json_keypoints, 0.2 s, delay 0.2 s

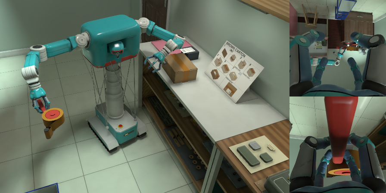R 480 -703 178, 42 -2 -91, 66 69 30, 26, tips 0 -19 123, 20 0 123, 0 21 123, -21 0 122. L 451 50 182, -5 -82 -57, 73 36 -58, 66, tips 0 40 123, 40 0 123, 0 -39 124, -40 0 123. Base. Camera 1656 -886 1112, -63 47 -61, 58 81 2
{"right": {"points": [429.4, -701.3, 287.2, 464.9, -718.9, 171.6, 495.4, -687.5, 185.3], "thumb": [0.0, -18.7, 122.9], "index": [20.4, 0.0, 122.8], "middle": [0.0, 20.6, 122.9], "ring": [-20.6, 0.0, 122.2]}, "left": {"points": [456.8, 147.8, 251.2, 481.9, 65.3, 157.4, 419.6, 34.2, 207.1], "thumb": [0.0, 39.7, 123.1], "index": [39.7, 0.0, 123.3], "middle": [0.0, -39.4, 123.6], "ring": [-39.5, 0.0, 123.5]}, "base": [0.0, 0.0, 0.000]}

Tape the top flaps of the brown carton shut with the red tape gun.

{"right": {"points": [428.8, -701.4, 288.0, 470.8, -713.7, 175.3, 490.9, -692.8, 184.6], "thumb": [2.0, 12.2, 101.1], "index": [-22.6, 1.0, 83.8], "middle": [6.0, -22.5, 83.8], "ring": [18.4, 1.0, 88.2]}, "left": {"points": [457.0, 148.1, 250.7, 482.4, 65.7, 156.7, 419.5, 34.3, 207.0], "thumb": [0.0, 39.7, 123.8], "index": [40.1, 0.0, 123.5], "middle": [0.0, -39.9, 123.9], "ring": [-40.2, 0.0, 123.7]}, "base": [105.8, 0.0, 0.000]}
